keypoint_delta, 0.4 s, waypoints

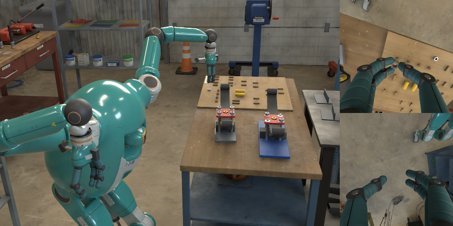R -252 653 950, 0 100 0, 42 0 91, 40, tips 0 -29 145, 12 28 146, -12 28 146. L 188 736 2045, 0 100 2, -9 -2 100, 6, tips 0 12 146, 12 -13 146, -12 -10 147. Base. Camera 886, -1 41 91, 100 4 0

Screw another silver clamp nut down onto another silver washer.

R499501500501499495505499503t500500500i500500501m500500500 L550420432495500488505500504t500487494i500511496m500510496 B500500500
